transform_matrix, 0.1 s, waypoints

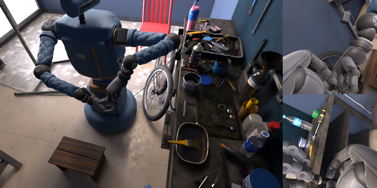R 505 312 88, -42 91 3, 81 39 -44, 0, tips 17 37 107, 24 52 109, 6 45 63, -14 43 56. L 505 306 146, 0 0 -100, -80 59 0, 10, tips 16 -33 123, 25 -60 125, 6 -59 123, -13 -42 57. Camera 1057 563 876, -63 -13 -76, -20 98 0
right matrix: 0.409 0.808 -0.423 0.505 0.158 0.394 0.905 0.312 0.899 -0.437 0.034 0.088; gripper: 0.000; thumb: 0.017 0.037 0.107; index: 0.024 0.052 0.109; middle: 0.006 0.045 0.063; ring: -0.014 0.043 0.056
left matrix: -0.594 -0.805 0.002 0.505 -0.805 0.594 0.004 0.306 -0.004 0.001 -1.000 0.146; gripper: 0.010; thumb: 0.016 -0.033 0.123; index: 0.025 -0.060 0.125; middle: 0.006 -0.059 0.123; ring: -0.013 -0.042 0.057

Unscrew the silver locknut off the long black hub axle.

right matrix: 0.409 0.808 -0.423 0.506 0.160 0.393 0.906 0.312 0.898 -0.438 0.032 0.088; thumb: 0.023 0.051 0.102; index: 0.023 0.033 0.091; middle: 0.006 0.044 0.063; ring: -0.013 0.042 0.056
left matrix: 0.012 -1.000 0.001 0.506 -1.000 -0.012 0.001 0.305 -0.001 -0.001 -1.000 0.145; gripper: 0.000; thumb: 0.018 -0.040 0.121; index: 0.024 -0.054 0.123; ring: -0.014 -0.043 0.058
